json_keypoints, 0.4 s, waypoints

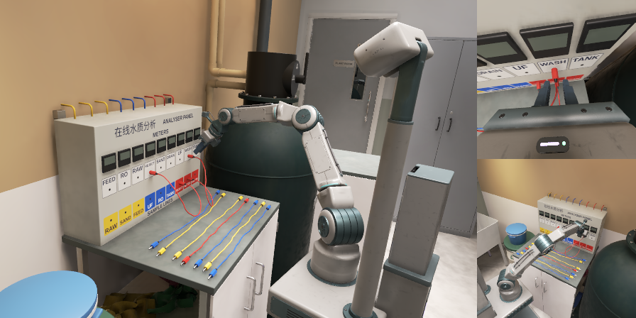R 768 -96 219, 62 12 -77, 20 -98 1, 25. Base. Camera -225 942 605, 57 -77 -28, -79 -61 7
{"arm": {"points": [693.7, -110.4, 312.0, 763.8, -74.1, 218.9, 772.8, -118.0, 219.4]}, "base": [0.0, 0.0, 0.000]}

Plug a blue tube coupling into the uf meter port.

{"arm": {"points": [638.8, -110.6, 315.5, 716.5, -95.1, 222.6, 713.1, -139.7, 223.1]}, "base": [-0.1, 0.0, 0.000]}
